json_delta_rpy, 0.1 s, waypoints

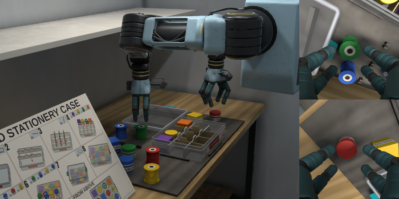R 363 -265 97, 0 -1 -100, 45 89 -1, 40, tips 19 -28 131, 19 28 131, -19 28 131, -19 -28 131. L 510 17 96, 0 0 -100, -52 85 0, 39, tips 19 28 131, 19 -28 131, -19 -27 131, -19 28 131. Base. Camera -291 1129 580, 54 -79 -30, -83 -56 -1

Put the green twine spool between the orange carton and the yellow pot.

{"right": {"position": {"x": -1.5, "y": -6.2, "z": -0.7}, "rotation": {"roll": 0.0, "pitch": -0.1, "yaw": -0.5}, "thumb": {"thumb_x": 0.0, "thumb_y": 0.2, "thumb_z": 0.0}, "index": {"index_x": 0.0, "index_y": 0.5, "index_z": -0.4}, "middle": {"middle_x": 0.0, "middle_y": 0.3, "middle_z": 0.5}, "ring": {"ring_x": 0.0, "ring_y": 0.4, "ring_z": 0.0}}, "left": {"position": {"x": 0.4, "y": 0.5, "z": -0.2}, "rotation": {"roll": -0.1, "pitch": 0.0, "yaw": 0.0}, "thumb": {"thumb_x": 0.0, "thumb_y": -0.3, "thumb_z": 0.0}, "index": {"index_x": 0.0, "index_y": 1.1, "index_z": -0.1}, "middle": {"middle_x": 0.0, "middle_y": 1.2, "middle_z": -0.1}, "ring": {"ring_x": 0.0, "ring_y": -1.0, "ring_z": 0.0}}, "base": {"forward": -0.2, "left": -0.3, "turn_left": 0.0}}
